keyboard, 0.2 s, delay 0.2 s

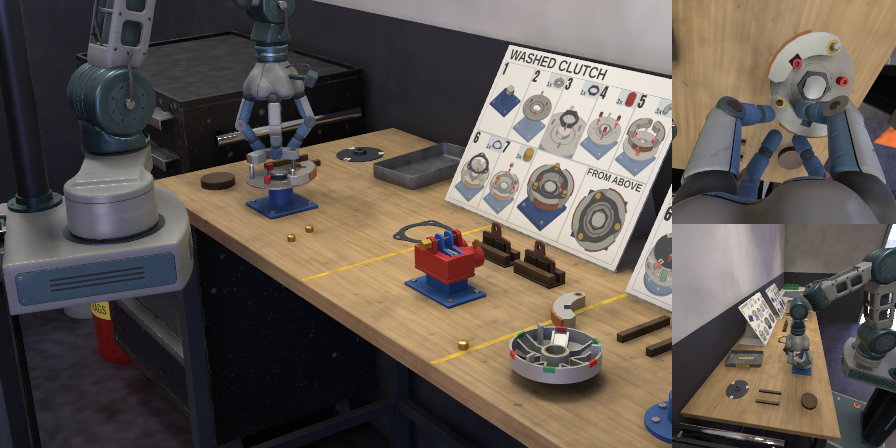R -138 556 1911, -1 100 -5, -100 -2 -5, 39, tips 0 -28 155, 32 0 157, 0 30 156, -17 0 151. Base. Camera 654, -2 35 94, 100 5 0

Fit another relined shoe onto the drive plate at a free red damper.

> f7 x15
